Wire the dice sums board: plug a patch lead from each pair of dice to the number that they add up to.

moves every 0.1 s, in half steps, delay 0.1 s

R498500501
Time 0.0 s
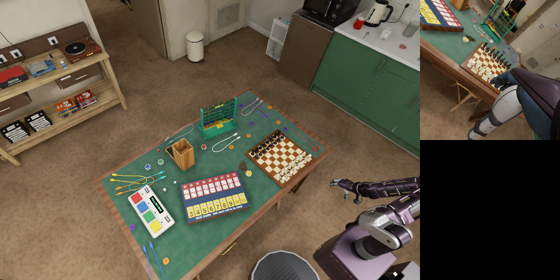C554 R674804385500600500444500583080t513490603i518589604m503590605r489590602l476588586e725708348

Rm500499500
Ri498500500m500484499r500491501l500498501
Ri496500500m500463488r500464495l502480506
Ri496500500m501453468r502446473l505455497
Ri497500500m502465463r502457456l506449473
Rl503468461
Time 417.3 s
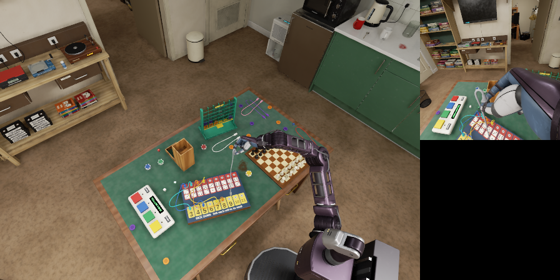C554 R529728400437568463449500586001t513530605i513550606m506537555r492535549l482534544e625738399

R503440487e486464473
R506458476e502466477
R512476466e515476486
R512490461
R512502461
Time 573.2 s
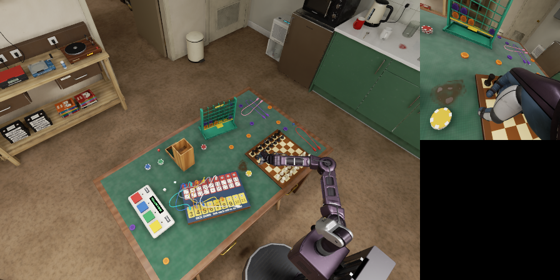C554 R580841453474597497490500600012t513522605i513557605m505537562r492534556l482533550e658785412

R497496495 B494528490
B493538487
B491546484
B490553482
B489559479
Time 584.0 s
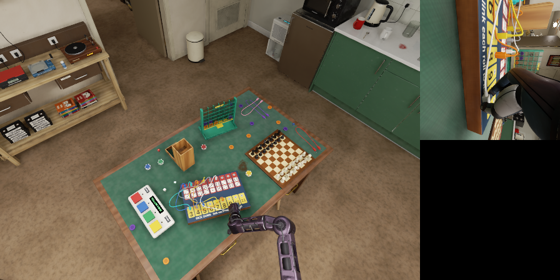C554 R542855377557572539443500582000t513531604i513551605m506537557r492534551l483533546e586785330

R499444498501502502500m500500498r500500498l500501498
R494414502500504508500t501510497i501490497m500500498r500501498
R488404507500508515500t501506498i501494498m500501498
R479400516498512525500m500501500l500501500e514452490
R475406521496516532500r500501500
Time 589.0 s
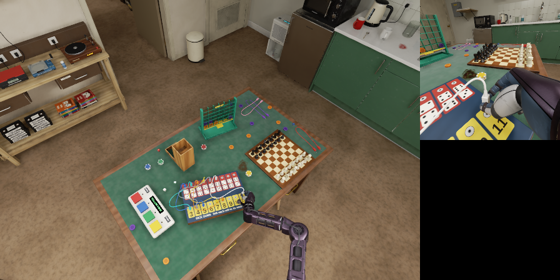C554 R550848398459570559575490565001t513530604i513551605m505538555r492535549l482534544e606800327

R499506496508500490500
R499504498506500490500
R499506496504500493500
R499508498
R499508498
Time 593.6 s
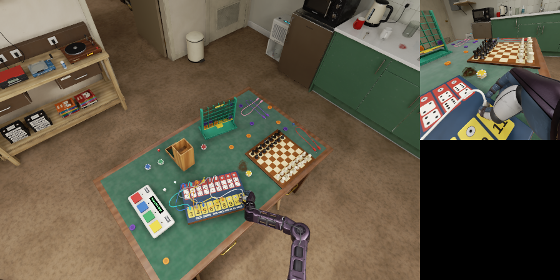C554 R550847398453570554576500565009t513524604i513555605m505536562r492534555l482534549e608798326

hold
Ri500495500
Rt500503501i500494500
Rt500503501
Rt500504500i501494500
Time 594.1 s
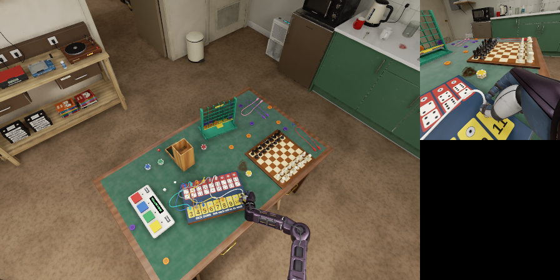C554 R550847399453570554576500565002t512528605i513549606m505536562r492533556l482533550e608798326

Rt500506499i501494499
Rt500506499i500496499
Rt501504499i501495498
Rt501510497i502489496m500500498r500501498l500500499
Rt502515494i503483493m500500497r500500497l500500498
hold
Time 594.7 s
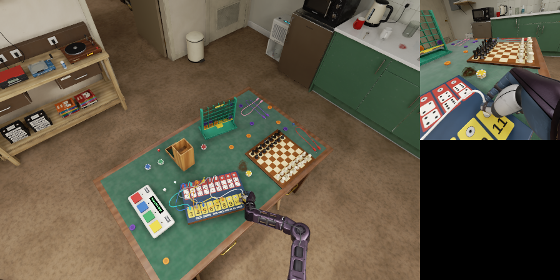C554 R550847399453570554576500565000t513531605i514545606m505536562r492534555l482533550e608798326

Rm500500497r500500498l501500498
Rm500500497r500500498l501500498
Rr500500498
Rm500500497r500500498l500500498
hold
Rm500500498r500500498l500500498
R499502498t502519492i503479490m500501498r500500498
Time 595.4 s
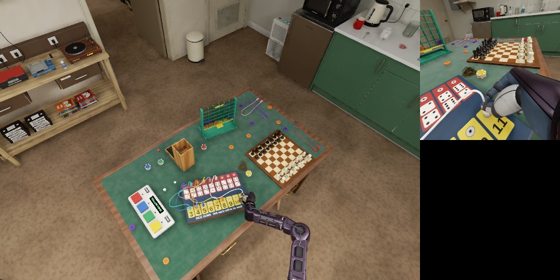C554 R550847399453570554576500565000t513532604i515545606m505536555r492533550l482533545e608798326

R499508498t502520491i503478489l500501498
R499514496r500501498
R497518497t502518493i503481491m500501499
R498524499t501512496i502487495m501500500r500501500l500501500
R496526499t500506498i501493497m500500502r499501501l500501501
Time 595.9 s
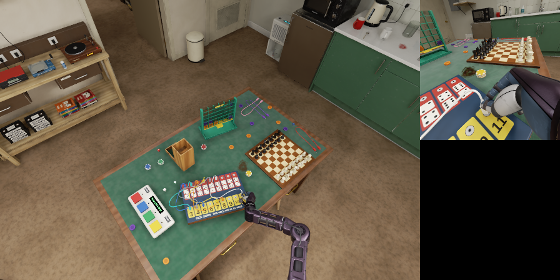C554 R550848398453569555576500565000t514534604i515543605m505538553r492534548l482534543e608799326

R496528501m500499503r499501502l500500502
R496528501
Rm500500503r500500502l500499502
hold
hold
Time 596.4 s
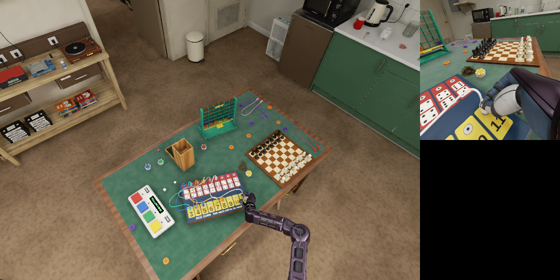C554 R551849398453569556576499565000t515533604i515543605m505537557r491535550l482534546e608800326

R494508502t499506498m500500501r500500501l501500501
R496498501t498502499i500497499m500499501r500500502
R506478490t498494500i499506500m500499503l500500501
R517456477t498489501i498512500m500500504r500500502l500500501e536470488
R525428469i498513500l500500501
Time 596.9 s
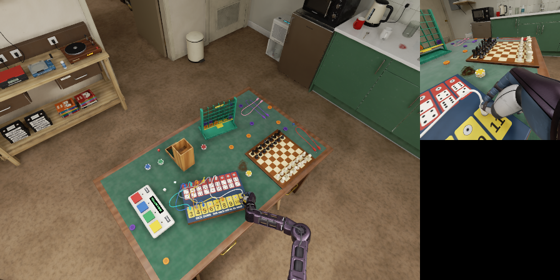C554 R552846397453570554576500566001t513529604i514548605m505536561r491535553l482534547e611798325

R525412469i499509500r500500502l500500501
R519412476t500497500l500500501
R510426485i500501500l500500501
R504454491r500499501
hold
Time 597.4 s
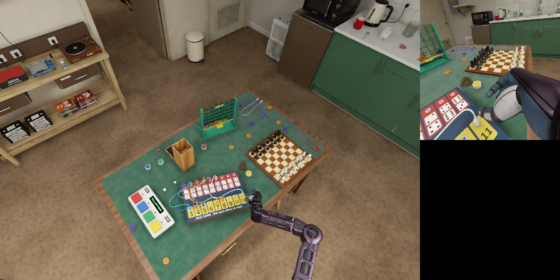C554 R556829392453570555576500565012t512522604i513557605m505537562r491535555l482534549e618791322

Rl501500501
hold
hold
R494486487500490500500l500499501
R489470476499480498500
R486454462499470498500e530478482
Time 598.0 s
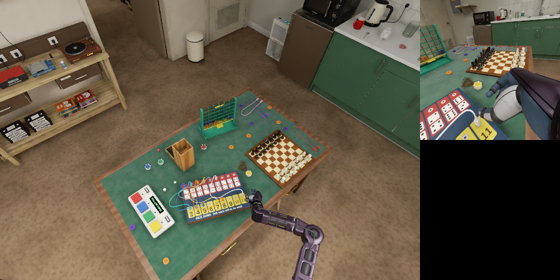C554 R556827391451570553573500568012t512522604i513557605m505537562r492534555l482533550e619790322

R482446455499464496500
R479442452499460496500
R478442450498458494500
R478442450497460497500
R479442452497460497500
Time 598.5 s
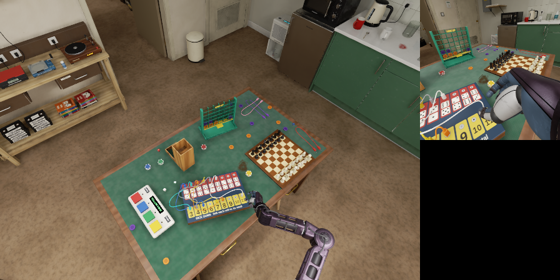C554 R551814380440572535550498587012t512522604i513557605m505537562r492534555l482533551e626786317

R477442452497460497500
R477440452499458496500
R477442452499460496500
R477442452499460496500
R477442452498460494500
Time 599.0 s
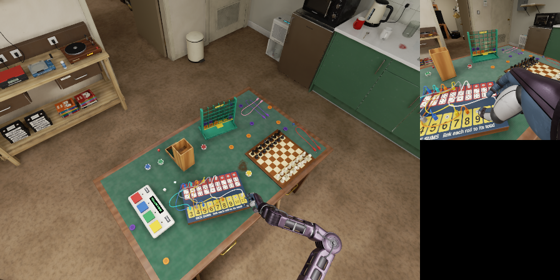C554 R546801368435574514519499598012t512522604i513557605m505537562r492534555l482533551e631782313

R477444454497460497500
R481452460497466497500
R485464469499474498500e499484496
R490478480499484498500
hold
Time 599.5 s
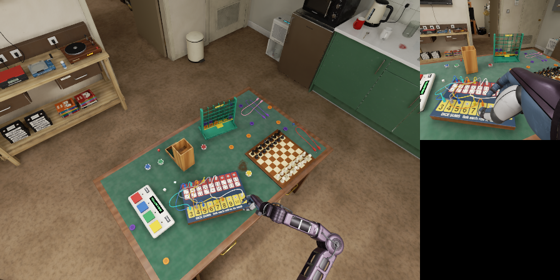C554 R542790358436576495492500600012t512522604i513557605m505537562r492534555l482533551e631778312

hold
hold
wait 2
B500498501
B500494504
B500488510
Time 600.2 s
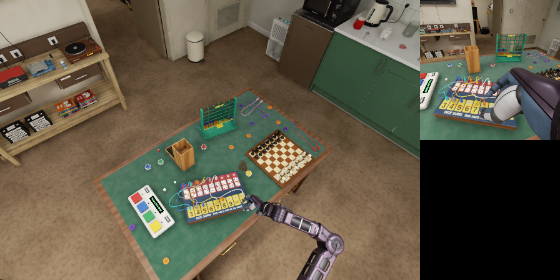C554 R541789357436576493490500600012t512522604i513557605m505537562r492534555l482533551e631777312

B499480515
B499473520
B499466525
B499461530
B499456534
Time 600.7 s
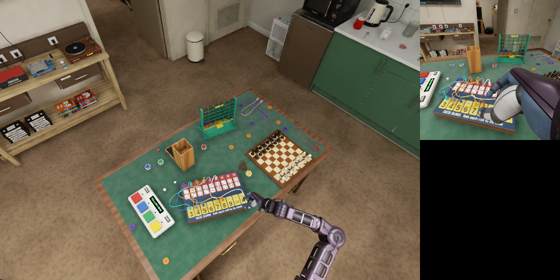C554 R543789361436576490484500599012t512522604i513557605m505537562r492534555l482533551e636778321

B500451537
B500446541
B500442544
B500438547
B500436549
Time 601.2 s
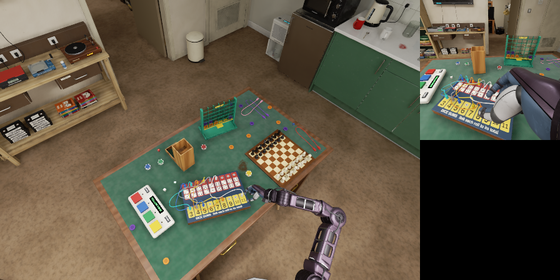C554 R547789371438576481471500596012t512522604i513557605m505537562r492534555l482533551e644778343

B500434550
B500434550
B500433551
B500433551
B500434550
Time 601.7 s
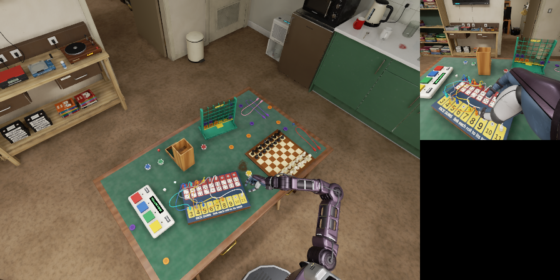C554 R549789383443576471454500589012t512522604i513557605m505537562r492534555l482533551e650777374

B500436548
B500439546
B500443543
B500447540
B500451537
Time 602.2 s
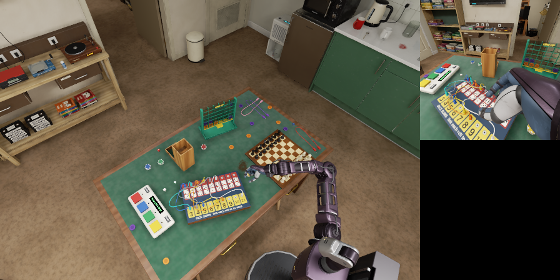C554 R550789396448576461440500580012t512522604i513557605m505537562r492534555l482533551e650777403

B500457533
B500463529
B499469524
B499475519
B499481514
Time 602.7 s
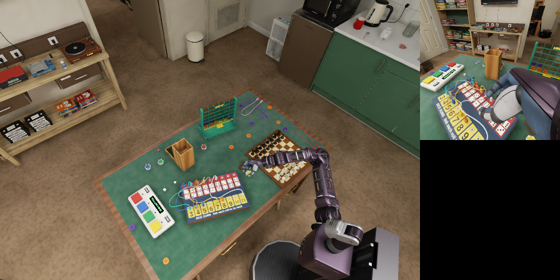C554 R548789405453576455431500572012t512522604i513557605m505537562r492534555l482533551e647777425

B500489509
B500495504
B499497501
R499498496 B497495500
B495490500
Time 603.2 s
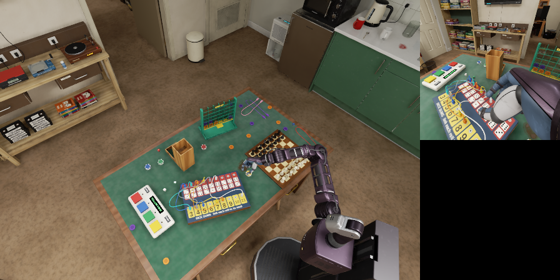C554 R547789406455577454429500571012t512522604i513557605m505537562r492534555l482533551e646777428

B493485501
B491481501
B489478502
B488474502
B486469503
